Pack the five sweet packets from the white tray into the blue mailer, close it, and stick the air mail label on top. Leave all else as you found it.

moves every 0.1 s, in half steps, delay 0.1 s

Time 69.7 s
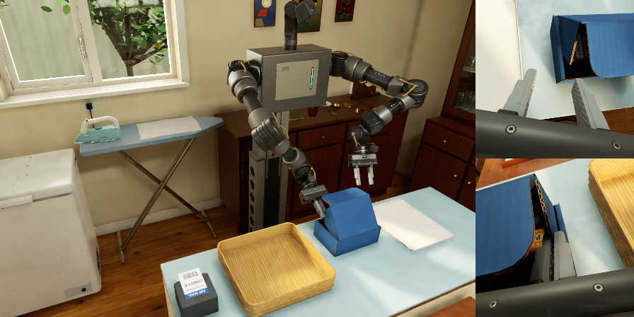C527 R585712529533548419407502464002e526627543 L634693563504581442400500494045e688611614

L498444470503542499500
L496450469502542501511
L492456469504542501500
L485470469506542502507
L478486467507542505500
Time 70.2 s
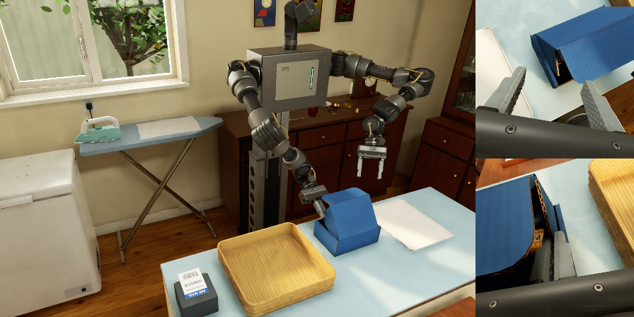C527 R585712529533548419407502464002e526627543 L633682556484583447404500528075e696600620

L472502466509542505506
L467516467511542506500e478498471
L465522468511542506506e469500461
L465524468511540506500
L463524468510540508506
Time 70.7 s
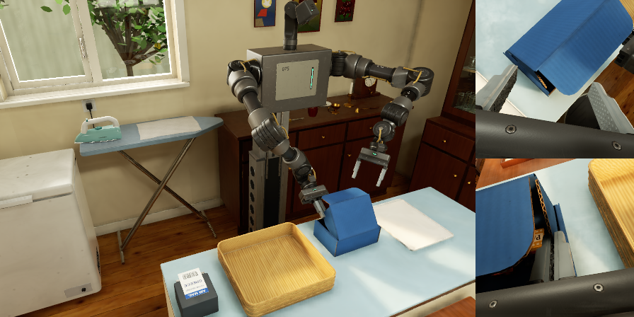C527 R585712529533548419407502464002e526627543 L626683548465585462419492558088e692598615

L464524470511540506500
L464524470511540506506
L465522468511540506500
L465524468511540506506
L467524469511540506500
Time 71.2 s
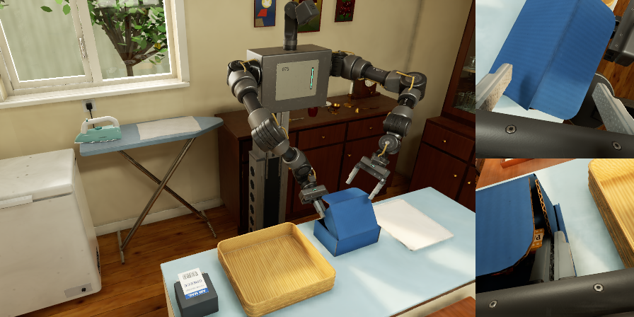C527 R585712529533548419407502464002e526627543 L617689540451585484443482581105e680600603

L473528475509534505500
L481536482507524505500
L490536492
L497522497
hold
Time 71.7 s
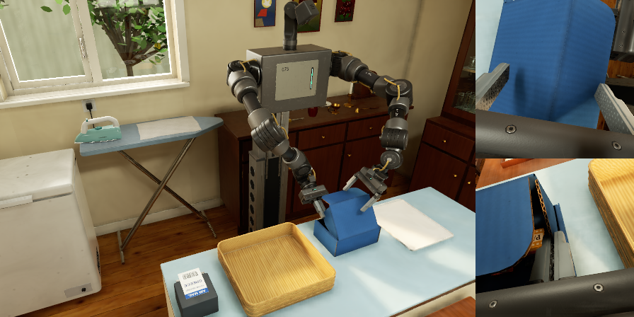C527 R585712529533548419407502464002e526627543 L612697536446584500462476589106e663605592

hold
hold
R498500499500500500522
L500500500500502500500
hold
R500500500
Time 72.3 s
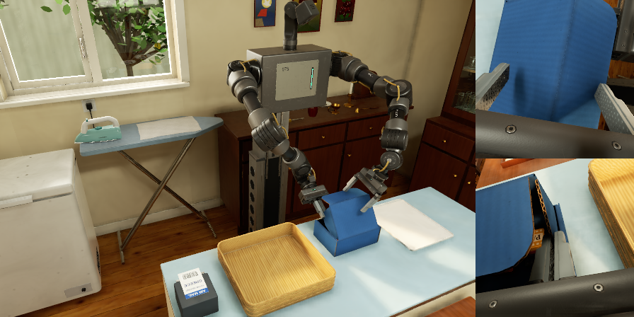C527 R585712529533548419407502463009e526627543 L612697536446584500462476589106e662605592

hold
hold
R499500502502500501500
R497498509507496505500
R491494518516490510500
R486490527523484513500
